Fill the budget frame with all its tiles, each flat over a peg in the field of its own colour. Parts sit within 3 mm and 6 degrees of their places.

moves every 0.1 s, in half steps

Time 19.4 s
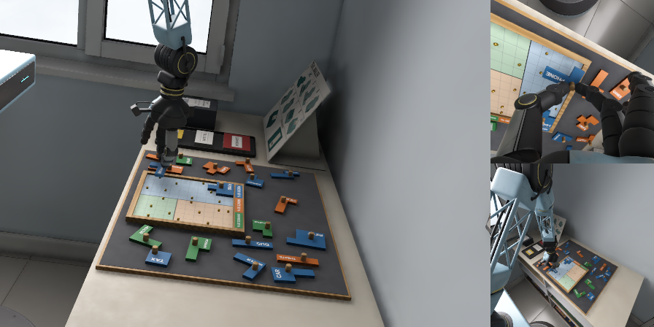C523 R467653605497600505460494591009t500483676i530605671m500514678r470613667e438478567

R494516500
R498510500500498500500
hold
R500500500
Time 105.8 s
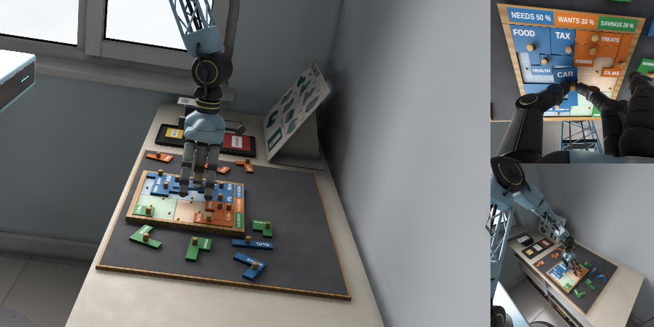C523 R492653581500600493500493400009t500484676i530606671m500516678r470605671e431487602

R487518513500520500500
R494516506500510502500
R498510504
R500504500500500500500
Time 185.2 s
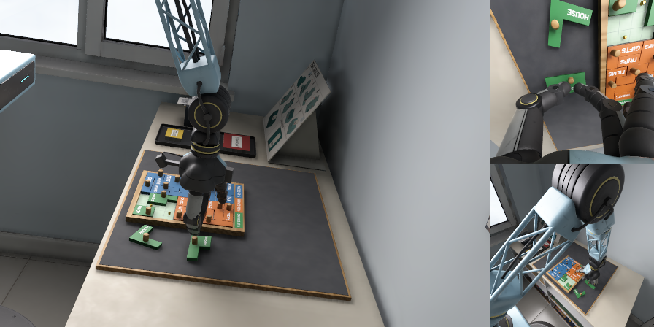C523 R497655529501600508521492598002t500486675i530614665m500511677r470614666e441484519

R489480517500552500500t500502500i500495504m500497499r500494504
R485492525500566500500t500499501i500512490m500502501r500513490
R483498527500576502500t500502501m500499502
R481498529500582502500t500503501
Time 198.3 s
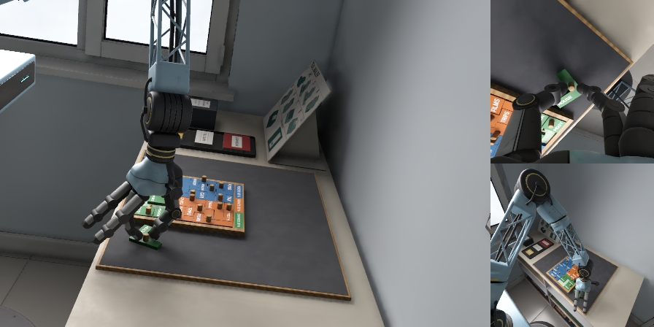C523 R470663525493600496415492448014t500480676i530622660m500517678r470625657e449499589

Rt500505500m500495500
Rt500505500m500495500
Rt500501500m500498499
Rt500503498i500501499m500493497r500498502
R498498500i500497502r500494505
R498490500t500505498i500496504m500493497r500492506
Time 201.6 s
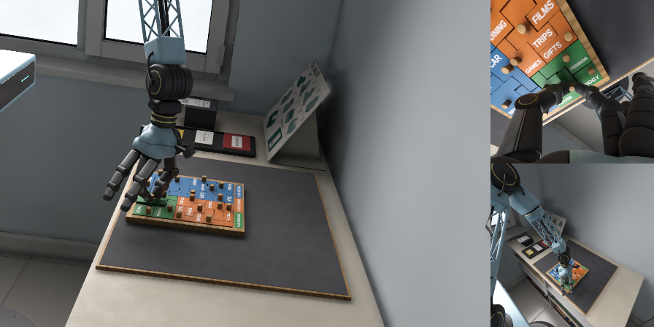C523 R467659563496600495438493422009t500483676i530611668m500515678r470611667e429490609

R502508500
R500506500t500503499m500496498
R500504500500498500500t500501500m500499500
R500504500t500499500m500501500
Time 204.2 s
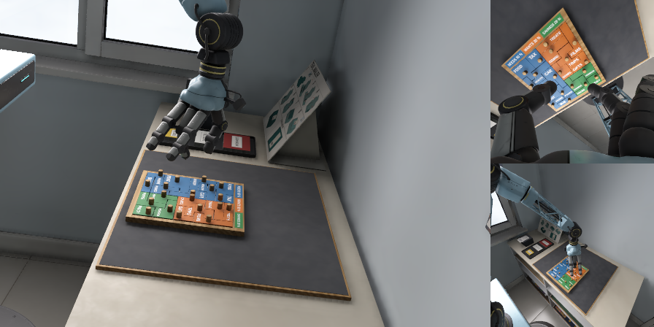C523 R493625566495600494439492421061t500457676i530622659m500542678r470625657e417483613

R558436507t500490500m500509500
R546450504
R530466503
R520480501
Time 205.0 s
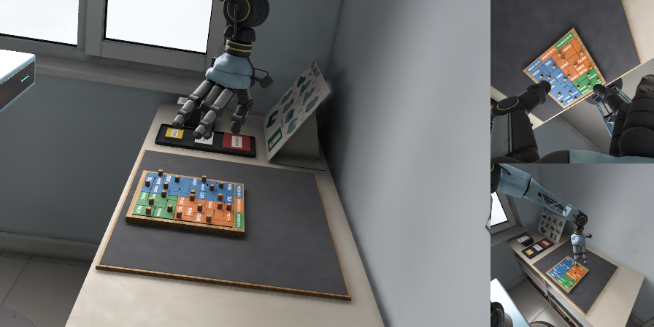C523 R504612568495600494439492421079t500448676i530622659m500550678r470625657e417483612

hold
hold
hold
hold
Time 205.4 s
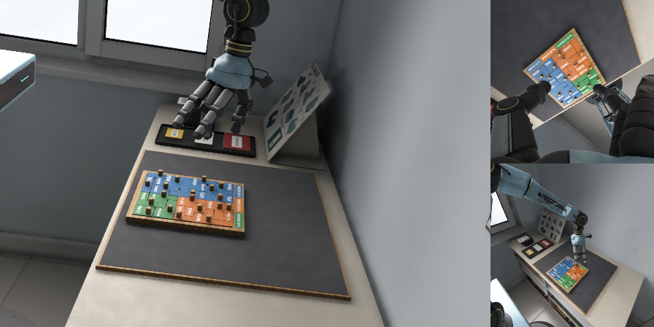C523 R504613568495600494439492421079t500448676i530622659m500550678r470625657e417483612

hold
hold
hold
hold
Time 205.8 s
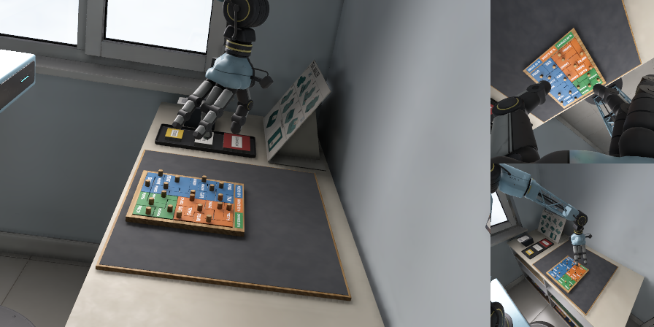C523 R504613568495600494439492421079t500448676i530622659m500550678r470625657e417483612

done
